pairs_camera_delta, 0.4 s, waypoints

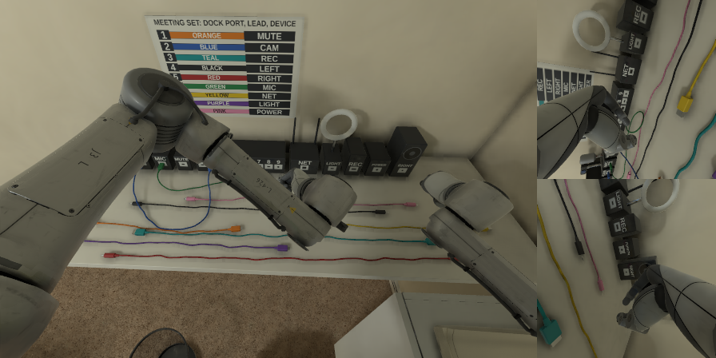R 478 61 664, 61 40 68, -26 -72 65, 7, tips 16 34 134, 17 67 136, 7 47 80, -11 43 71. L 32 52 668, -61 40 68, -25 71 -65, 10, tips 15 -32 134, 16 -69 135, 7 -47 80, -11 -43 71. Base. Head 0 47. Camera 627, 0 -68 -73

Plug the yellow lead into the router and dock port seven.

R: position x=+135 y=+31 z=-9 rotation rx=-0.5 ry=+10.6 rz=+10.7 grip=+1 thumb thumb_x=+0 thumb_y=+0 thumb_z=+0 index index_x=+0 index_y=+0 index_z=+0 middle middle_x=+0 middle_y=+0 middle_z=+0 ring ring_x=+0 ring_y=+1 ring_z=+0 | L: position x=+80 y=+38 z=+6 rotation rx=-0.3 ry=-8.6 rz=-8.3 grip=+1 thumb thumb_x=+0 thumb_y=+0 thumb_z=+0 index index_x=+0 index_y=+1 index_z=+0 middle middle_x=+0 middle_y=+0 middle_z=+0 ring ring_x=+0 ring_y=+0 ring_z=+0 | base forward=+0 left=+0 turn_left=+0.0 | head pan=-0.1 tilt=+0.0
